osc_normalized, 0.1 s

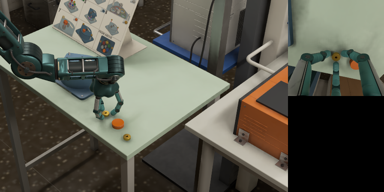R 474 -86 899, 0 0 -100, 3 -100 0, 34, tips 0 -25 152, 22 12 153, -22 13 152. Base. Camera -87 -1269 1979, 41 68 -61, 86 -51 1

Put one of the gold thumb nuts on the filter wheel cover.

[0.000, 0.000, 0.000, 0.000, 0.000, 0.000, 0.66, 0.000, -0.031, 0.006, 0.043, 0.027, 0.018, -0.040, 0.023, 0.015, 0.000, 0.000, 0.000]
